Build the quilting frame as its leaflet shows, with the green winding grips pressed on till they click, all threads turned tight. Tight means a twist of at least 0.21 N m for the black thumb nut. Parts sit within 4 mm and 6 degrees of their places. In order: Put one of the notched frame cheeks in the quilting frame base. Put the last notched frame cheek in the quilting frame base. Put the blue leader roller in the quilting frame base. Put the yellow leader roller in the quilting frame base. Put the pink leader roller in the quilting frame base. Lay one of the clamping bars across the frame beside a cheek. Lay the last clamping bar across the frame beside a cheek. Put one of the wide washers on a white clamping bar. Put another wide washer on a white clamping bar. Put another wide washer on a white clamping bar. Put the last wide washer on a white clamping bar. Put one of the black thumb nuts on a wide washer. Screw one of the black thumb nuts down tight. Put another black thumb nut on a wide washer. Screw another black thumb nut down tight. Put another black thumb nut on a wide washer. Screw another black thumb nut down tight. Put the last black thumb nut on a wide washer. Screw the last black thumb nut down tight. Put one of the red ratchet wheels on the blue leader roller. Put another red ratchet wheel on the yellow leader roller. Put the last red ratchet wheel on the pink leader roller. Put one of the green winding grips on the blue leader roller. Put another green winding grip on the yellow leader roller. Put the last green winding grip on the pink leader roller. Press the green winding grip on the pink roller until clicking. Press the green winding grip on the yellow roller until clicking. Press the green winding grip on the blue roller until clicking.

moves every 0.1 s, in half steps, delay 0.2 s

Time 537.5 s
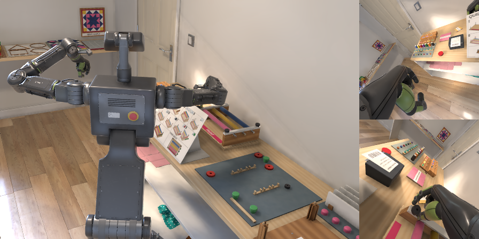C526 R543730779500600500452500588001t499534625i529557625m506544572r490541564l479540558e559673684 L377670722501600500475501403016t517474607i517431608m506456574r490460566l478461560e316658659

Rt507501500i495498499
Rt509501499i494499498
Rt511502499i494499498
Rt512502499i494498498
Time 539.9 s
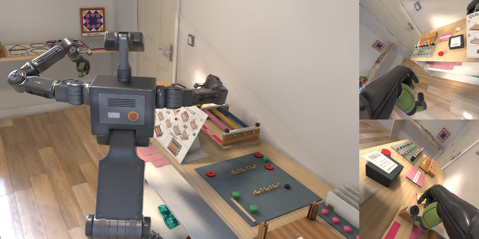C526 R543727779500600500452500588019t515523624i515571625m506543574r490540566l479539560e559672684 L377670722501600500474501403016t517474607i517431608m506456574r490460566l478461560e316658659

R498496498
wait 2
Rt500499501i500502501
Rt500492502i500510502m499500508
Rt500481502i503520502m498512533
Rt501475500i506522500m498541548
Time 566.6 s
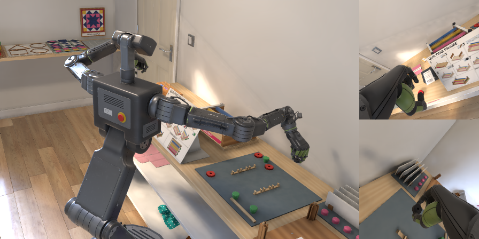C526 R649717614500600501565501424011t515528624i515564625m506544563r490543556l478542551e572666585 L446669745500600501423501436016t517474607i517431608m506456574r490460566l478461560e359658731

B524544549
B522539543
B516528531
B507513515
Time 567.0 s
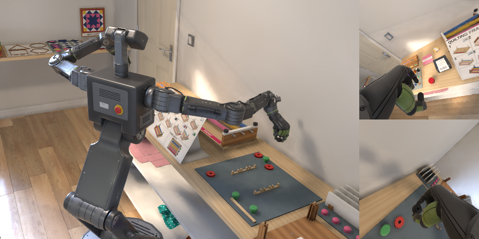C526 R638715660500600500574500433011t515528624i515564625m506544563r490543556l478542551e568665614 L420671765501600499433500426016t517474607i517431608m506456574r490460566l478461560e340658734

B505507510
B512514519
B523527534
B530537545
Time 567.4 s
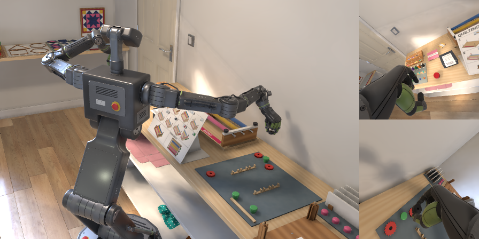C526 R634717676499600501578501438011t515528624i515564625m506544563r490543556l478542551e564665635 L410668767500600502437501422016t517474607i517431608m506456574r490460566l478461560e327658738

B534541549
B532539546
B524530536
B513517521
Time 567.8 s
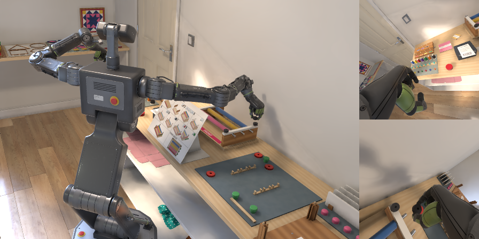C526 R615715729500600500586500450011t515528624i515564625m506544563r490543556l478542551e555665673 L380671787501600499449500414016t517474607i517431608m506456574r490460566l478461560e305658740

B506507510
B510508515
B522517530
B534527545
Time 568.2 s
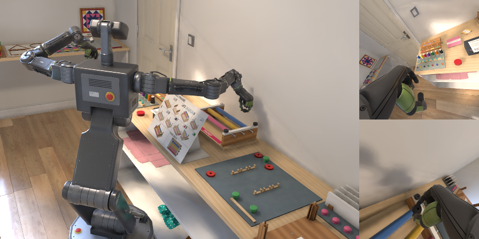C526 R610716741500600501589501454011t515528624i515564625m506544563r490543556l478542551e550665685 L373669786500600501453501412016t517474607i517431608m506456574r490460566l478461560e298658741

R479492530 B540532551
B540532550
B533526541
B520516526
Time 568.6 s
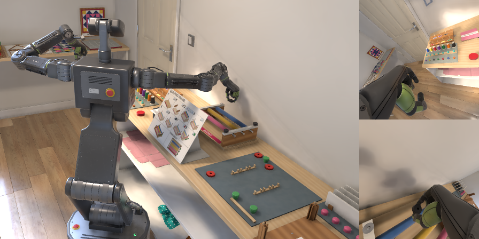C526 R587716791500600500595500468011t515528624i515564625m506544563r490543556l478542551e538666724 L345671801501600499467500406016t517474607i517431608m506456574r490460566l478461560e280658741

hold
hold
hold
hold
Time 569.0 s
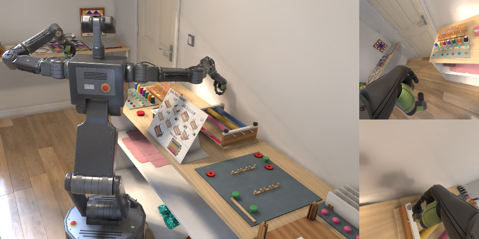C526 R580715801500600500596500471011t515528624i515564625m506544563r490543556l478542551e533665733 L338670801501600501471501404016t517474607i517431608m506456574r490460566l478461560e275658741

hold
hold
hold
hold
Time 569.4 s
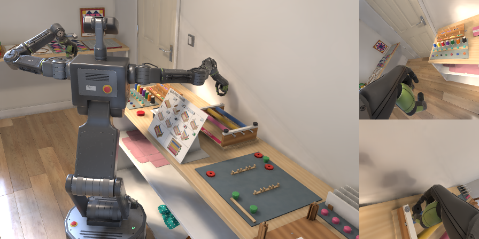C526 R580716802500600500596500472011t515528624i515564625m506544563r490543556l478542551e533666735 L338670802501600500471500404016t517474607i517431608m506456574r490460566l478461560e275658741

hold
hold
R506514496
R514530493t502512497m500501500r500501500
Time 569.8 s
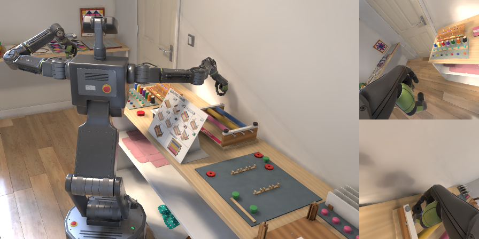C526 R580716801500600500596500472011t515528624i515564625m506544563r490543556l478542551e533666734 L339670801501600501471501404016t517474607i517431608m506456574r490460566l478461560e275658741

R515536491
R510530493
R504516494
R500504496
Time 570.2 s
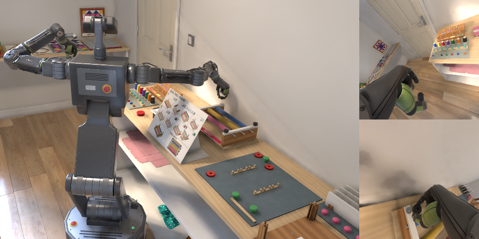C526 R583723800500600500596500472012t515528624i515564625m507545563r490543556l478542551e533668735 L339670802501600500471501404016t517474607i517431608m506456574r490460566l478461560e275658741

hold
R498496498
hold
hold
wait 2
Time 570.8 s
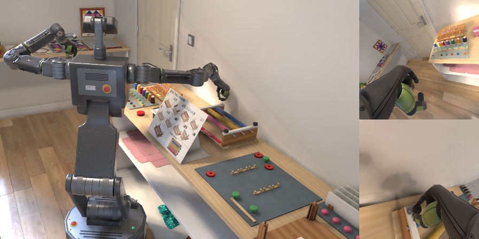C526 R584724800500600500596500472012t516528624i515564625m507545563r490543556l478542551e533668735 L339670802501600500471501404016t517474607i517431608m506456574r490460566l478461560e275658741

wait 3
R498496498
hold
hold
R496502504
R495508510
R497514510
R498512504
R498506500
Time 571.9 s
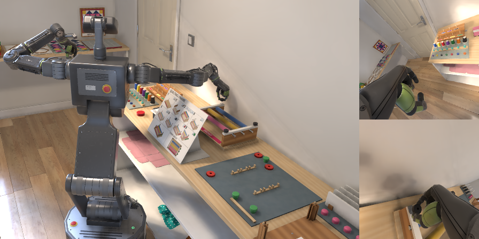C526 R583726802500600500596500472012t516528624i515564625m507545563r490543556l478542551e532669737 L339670802501600500471501404016t517474607i517431608m506456574r490460566l478461560e275658741

hold
hold
hold
hold
R500500498
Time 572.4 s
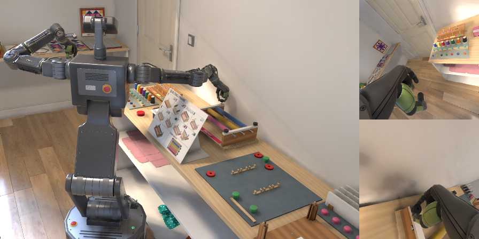C526 R583727802500600500596500472012t516528624i515564625m507545563r490543556l478542551e531669737 L339670802501600500471501404016t517474607i517431608m506456574r490460566l478461560e275658741

R500504496
R500504494
R500504494
R500504496
R498504498
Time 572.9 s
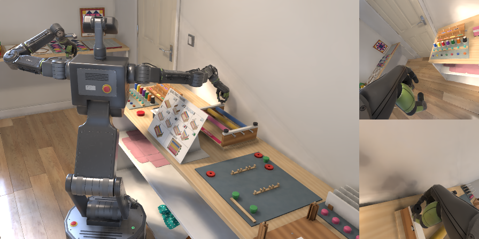C526 R584729802500600500596500472012t516528624i515564625m507545563r490543556l478542551e531670737 L339670802501600500471501404016t517474607i517431608m506456574r490460566l478461560e275658741

R498506498
R500506498
R500496498
hold
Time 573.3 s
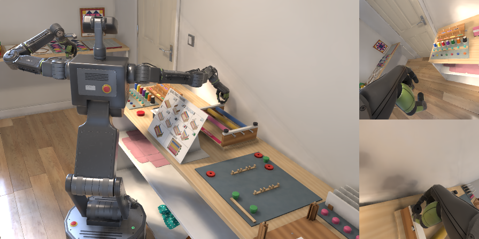C526 R584730802500600500596500472012t516528624i515564625m507545563r490543556l478542551e531670737 L338670802501600500471501404016t517474607i517431608m506456574r490460566l478461560e275658741

hold
R498498498t500512497
hold
hold
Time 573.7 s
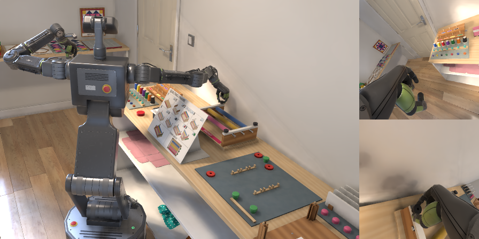C526 R584730802500600500596500472012t516528624i515564625m507545563r490543556l478542551e531670737 L339670802501600500471501404016t517474607i517431608m506456574r490460566l478461560e275658741

R498498494
R496498492
R496498492
R498498492
hold
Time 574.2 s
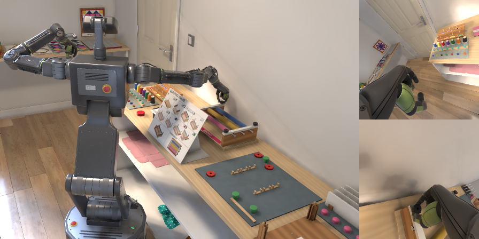C526 R584730801500600501596500472012t516528624i516564625m507545563r490543556l478542551e532670736 L339670802501600500471501404016t517474607i517431608m506456574r490460566l478461560e275658741

hold
R498498498
R500498500
R500498500
hold
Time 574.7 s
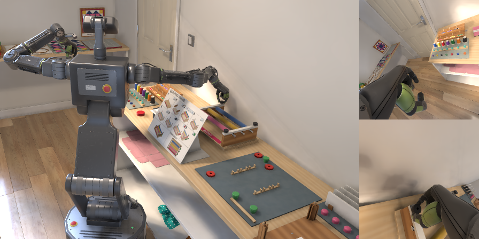C526 R584730801500600500596500472012t516528624i516564625m507545563r490543556l478542551e531670737 L339670802501600500471501404016t517474607i517431608m506456574r490460566l478461560e275658741

hold
Rt501506499i501495499
Rt500498500i500502500m500500502r500500501l500500501
Rt500495500i500505500m500500503r500499502l500499502
Rt496496500i504504500r500499503
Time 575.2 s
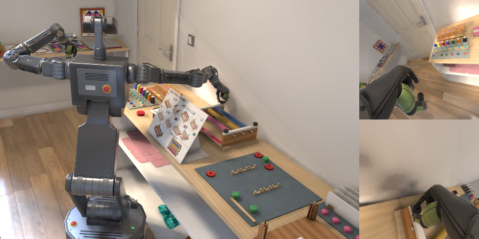C526 R584730801500600500596500472013t516527624i516564626m507545563r490543556l478542551e531670737 L338670802501600500471501404016t517474607i517431608m506456574r490460566l478461560e275658741

Rt490500500i510501500m500500502l501499502
Rt485505500i514495500m500500502r500500502l501500502
Rt486508500i513493500
Rt493508500i506492500m500500502r500500502
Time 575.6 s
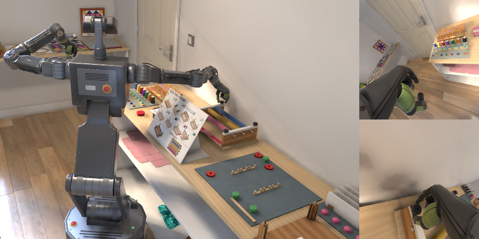C526 R584730801500600500596500472016t507525625i525567626m506545566r490542559l478541554e531670737 L339670802501600500471501404016t517474607i517431608m506456574r490460566l478461560e275658741

Rt501508500i499492499l500500501
Rt506509499i495491498
Rt507506500i495494499
Rt507505500i496496499m500500501
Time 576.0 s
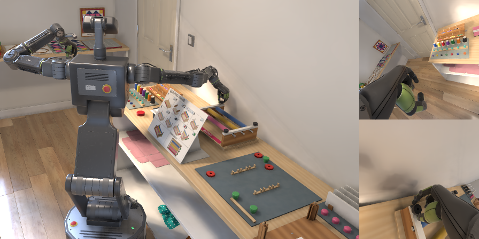C526 R584730801500600500596500472003t501533625i530557625m506545568r490542561l478541555e531670737 L339670802501600500471501404016t517474607i517431608m506456574r490460566l478461560e275658741

Rt508504500i496496499
Rt508503499i495497498
Rt510503499i494497498r500500501l500500501
Rt511504499i493497498
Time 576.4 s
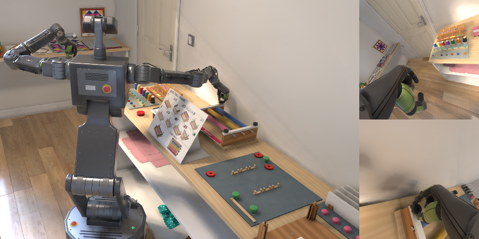C526 R584730801500600500596500472006t503532625i527559626m506545569r490542561l478541555e531670737 L339670802501600500471501404016t517474607i517431608m506456574r490460566l478461560e275658741

Rt512505498i493496498
Rt511506498i493495498
Rt510507498
Rt506501500i497500500
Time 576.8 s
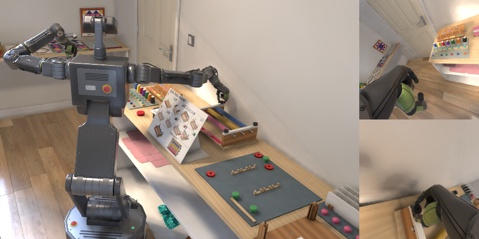C526 R584730801500600500596500472012t511527625i518563626m506545569r490542562l478541556e531670737 L339670802501600500471501404016t517474607i517431608m506456574r490460566l478461560e275658741

Rt504499500i499503500
Rt503497500i499505500
Rt500497499i501504499
R498498498t493499500i507502500
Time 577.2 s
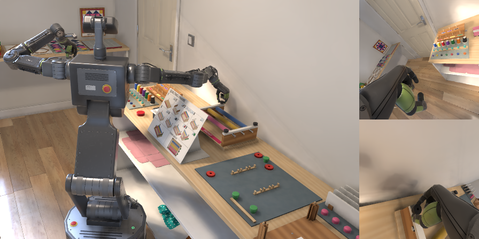C526 R584730802500600500596500472016t517525625i515566626m507545569r490542562l478541556e531670737 L339670802501600500471501404016t517474607i517431608m506456574r490460566l478461560e275658741

Rt486503500i513497500
Rt483507500i515493500
Rt489508500i510492500
Rt497509499i503492499
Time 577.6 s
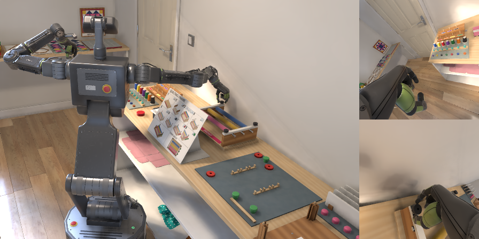C526 R584730802500600500596500472014t504526625i527565626m507545569r490542562l478541556e531670737 L339670802501600500471501404016t517474607i517431608m506456574r490460566l478461560e275658741

Rt504509500i497492499
Rt506508499i494492498
Rt507505500i496495499
Ri496496499
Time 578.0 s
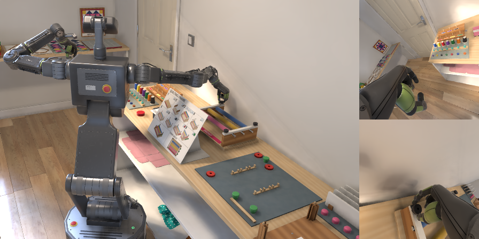C526 R584730802500600500596500472004t501533625i529558625m507545569r490542562l478541556e531670737 L339670802501600500471501404016t517474607i517431608m506456574r490460566l478461560e275658741

Rt508504499i495496498
Rt509503499i494497498
Rt511503499i493497498
Rt512504499i493496498
Rt512506498i493495498
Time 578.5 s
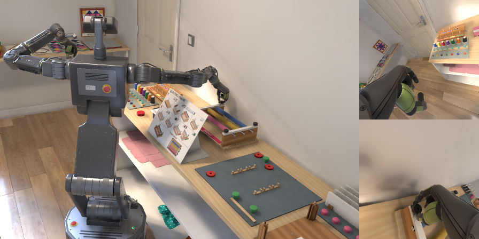C526 R584730802500600500596500472008t504530624i525561626m507545569r490542562l478541556e531670737 L339670802501600500471501404016t517474607i517431608m506456574r490460566l478461560e275658741

Rt511507498i495494498
hold
Rt505500500i498501500
Rt503497500i498504500
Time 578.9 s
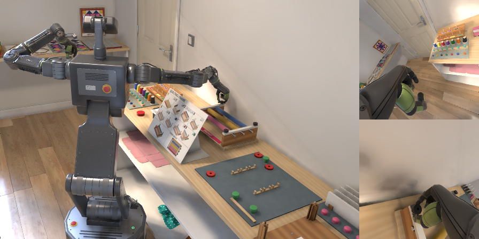C526 R584730801500600500596500472013t514526625i517564626m507545569r490542562l478541556e531670737 L339670802501600500471501404016t517474607i517431608m506456574r490460566l478461560e275658741

Rt501497500
Rt495498500i504503500
Rt488501500i511499500
Rt484506500i516495500
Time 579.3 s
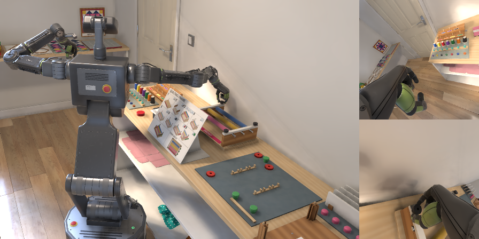C526 R584730801500600500596500472018t517524625i515567626m507545569r490542562l478541556e531670737 L339670802501600500471501404016t517474607i517431608m506456574r490460566l478461560e275658741

Rt486508500i513493500
Rt494509499i506492499
Rt501509499i498492499
Rt506509499i494491498
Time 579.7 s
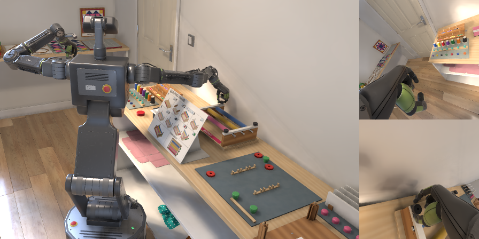C526 R584730801500600500596500472010t500529625i531562626m507545569r490542562l478541556e531670737 L339670802501600500471501404016t517474607i517431608m506456574r490460566l478461560e275658741

Rt507506500i495494499
Rt507505500i496495499
Rt508504499i496496498
Rt509503499i495496498
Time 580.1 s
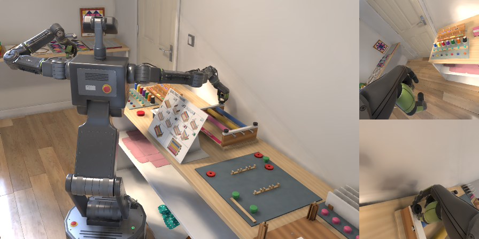C526 R584730802500600500596500472004t501533625i529558626m507545569r490542562l478541556e531670737 L339670802501600500471501404016t517474607i517431608m506456574r490460566l478461560e275658741

Rt511503499i494497498
Rt512504499i493496498
Rt512505499i492496498
Rt511507498i493495498
